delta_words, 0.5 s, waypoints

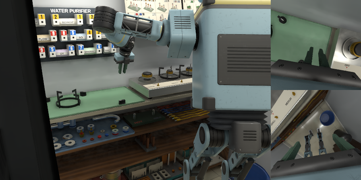R 549 234 1307, 0 100 1, 100 0 -2, 110. L -78 342 1343, -15 94 31, 88 -1 48, 19. Base. Camera 1287, 0 33 95, 100 -1 0

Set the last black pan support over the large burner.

R right 0 tipaway 0 L left 158 down 19 near 100 ccw 23
